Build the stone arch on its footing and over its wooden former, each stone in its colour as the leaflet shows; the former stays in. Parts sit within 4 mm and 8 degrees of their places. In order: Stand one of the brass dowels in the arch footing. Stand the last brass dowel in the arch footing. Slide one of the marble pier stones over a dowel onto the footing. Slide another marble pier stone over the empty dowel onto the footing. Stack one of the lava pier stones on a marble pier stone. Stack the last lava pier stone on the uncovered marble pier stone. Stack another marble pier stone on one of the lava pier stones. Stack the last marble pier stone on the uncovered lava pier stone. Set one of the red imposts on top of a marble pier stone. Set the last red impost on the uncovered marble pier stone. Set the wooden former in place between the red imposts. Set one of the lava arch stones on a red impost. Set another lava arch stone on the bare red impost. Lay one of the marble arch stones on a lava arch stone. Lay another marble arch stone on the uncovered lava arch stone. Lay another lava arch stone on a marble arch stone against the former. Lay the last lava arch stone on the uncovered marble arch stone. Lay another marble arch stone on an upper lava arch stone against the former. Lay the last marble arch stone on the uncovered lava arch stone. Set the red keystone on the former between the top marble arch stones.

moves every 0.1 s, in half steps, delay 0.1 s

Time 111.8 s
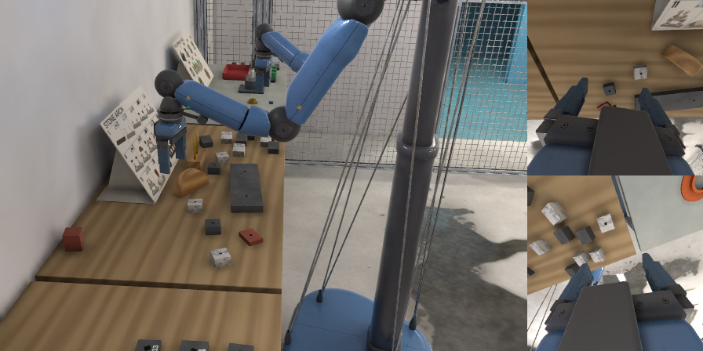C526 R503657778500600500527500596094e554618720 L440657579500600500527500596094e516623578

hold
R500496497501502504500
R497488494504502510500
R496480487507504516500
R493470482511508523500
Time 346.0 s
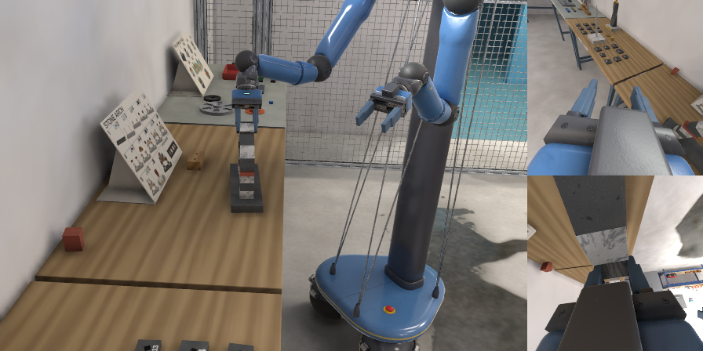C526 R490650630504582442600500506044e552616710 L569614555440538429424500564062e648634649

hold
R500500500
hold
hold
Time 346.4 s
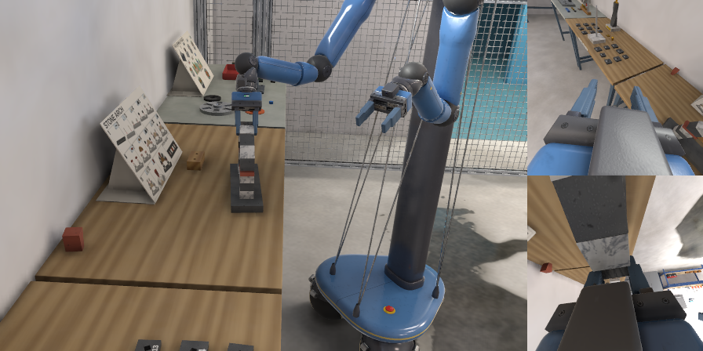C526 R490651630504582442600500506049e552616710 L569614555440538429424500564062e648634649

hold
hold
hold
R501486501
R503470503
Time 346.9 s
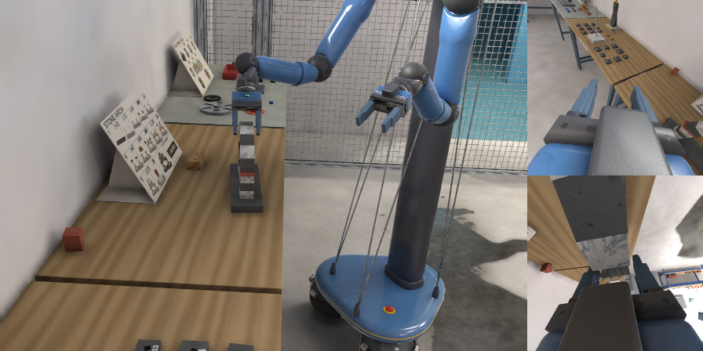C526 R490651630504582442600500506062e552616710 L569614555440538429424500564062e648634649

R507454507
R516444516
R527448527
R535462535
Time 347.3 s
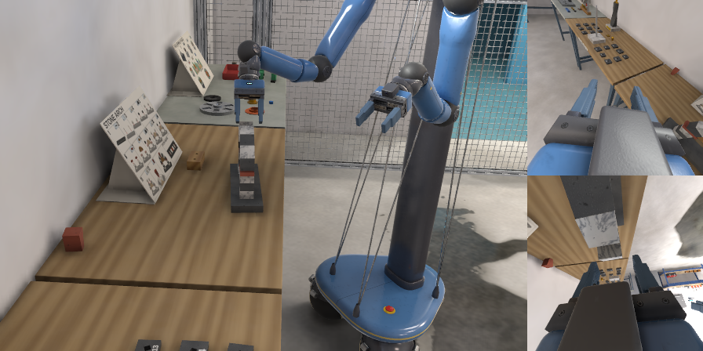C526 R492640632503582442600500506062e552616710 L569614555440538429424500564062e648634649

R533478532
R526490525
R513496513
hold
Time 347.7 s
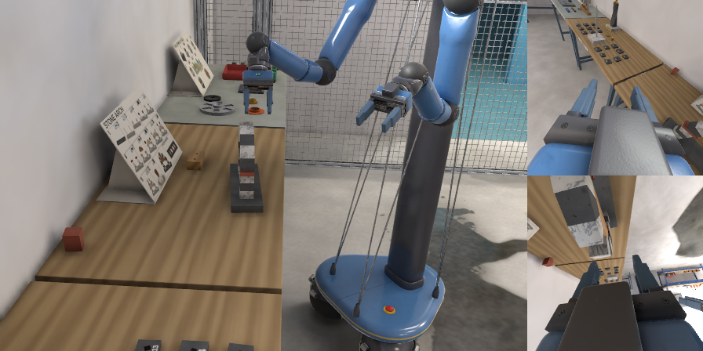C526 R499636639503582442600500506062e557620714 L569614555440538429424500564062e648634649

hold
R501500499
hold
hold
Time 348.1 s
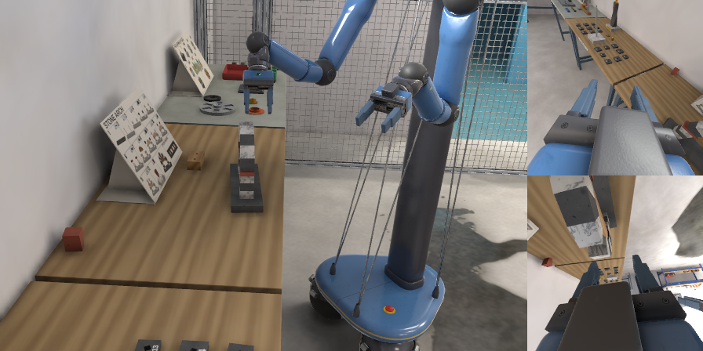C526 R499636639504582442600500506062e557620714 L569614555440538429424500564062e648634649

B502501500
B505502501
B507503502
B510504503
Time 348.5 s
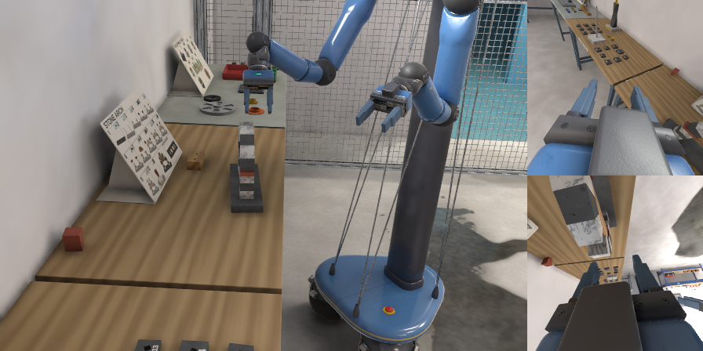C526 R498635638504582442600500507062e556620713 L569614554440537429423500564062e648634648

B513506504
B515507504
B516508505
R500500500 B519508505
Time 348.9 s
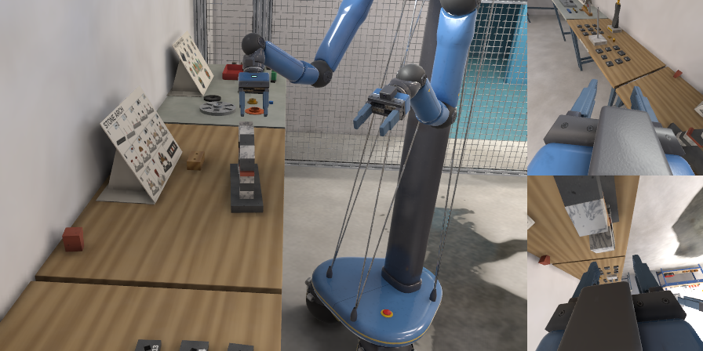C526 R495636631504582442600500508062e552620708 L566614548441538428423500563062e645634643

B521509506
B523511507
B525512507
B528512507
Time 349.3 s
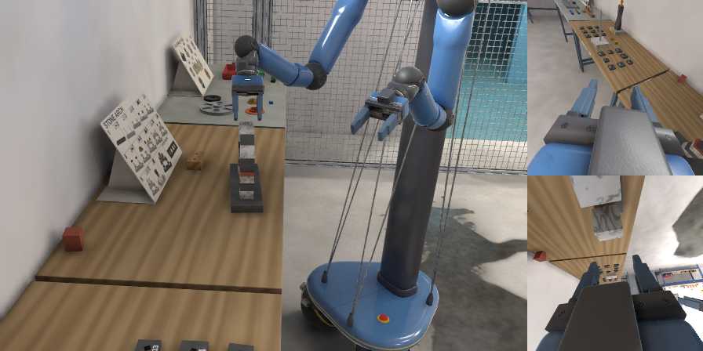C526 R490636620505582442600500510062e546620698 L563614539443537427421500562062e640634636

B529513508
B531514509
B532514509
B533515509
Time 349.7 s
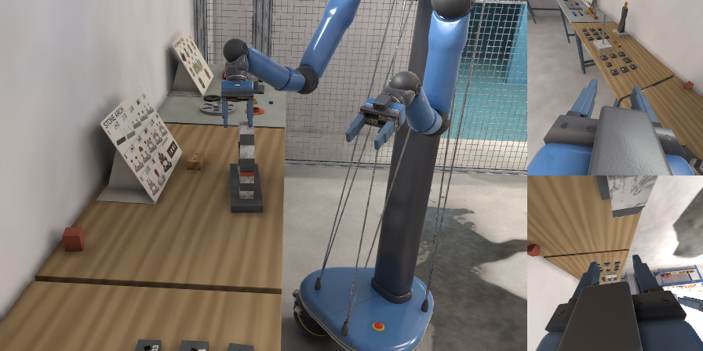C526 R483636604507582443599500512062e538620685 L558614525445538426420500560062e633634625

B534516510
B536516510
B536516510
B537517510
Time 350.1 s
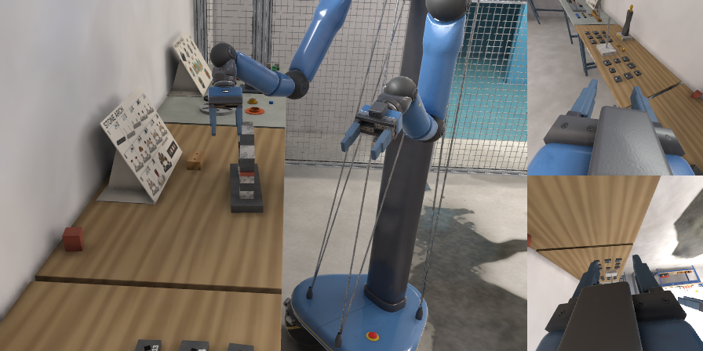C526 R476636586509582443599500515062e528620669 L553614509447538424418500557062e625634611

B538518511
B538518511
B538517511
B538517511
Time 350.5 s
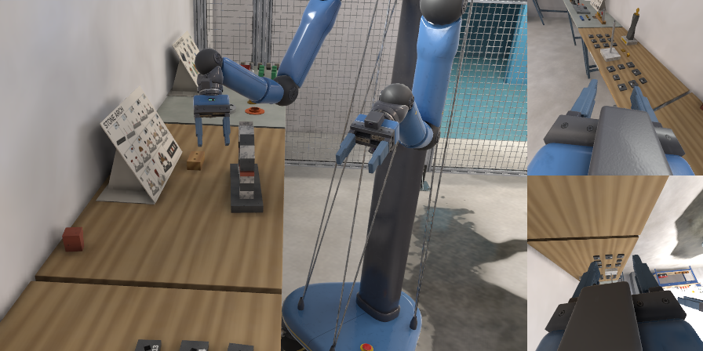C526 R469636566511582443598500519062e518620651 L548614492449538422416500555062e617634596

B538517510
B538517510
B537517511
B536517511
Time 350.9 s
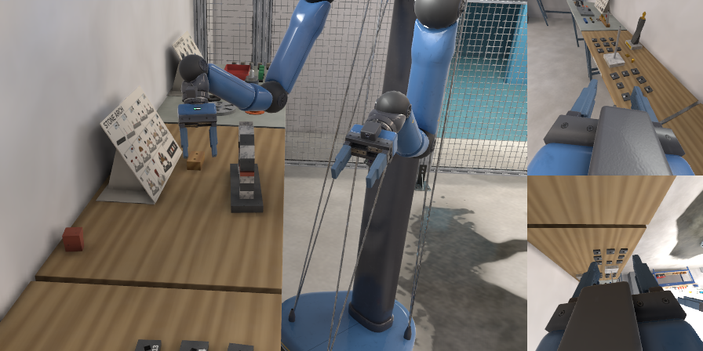C526 R462636546512582444598500522062e509620632 L544614474452538421414500552062e609634581

B536517510
B535516509
B534515509
B533515509
